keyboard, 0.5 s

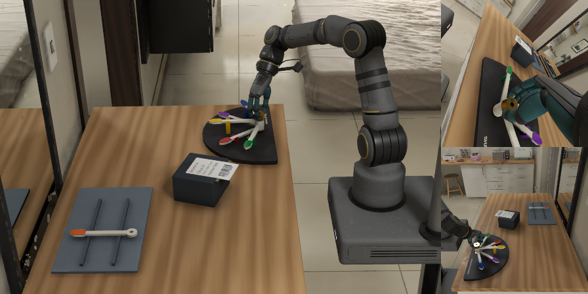R 84 941 1793, 0 100 0, -63 0 -78, 24, tips 13 21 104, 20 56 106, 6 58 106. Base. Camera 1852, -2 50 86, 100 3 0

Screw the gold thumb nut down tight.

> a2 r1 s1 e60 x15 thumb 1 1 -1
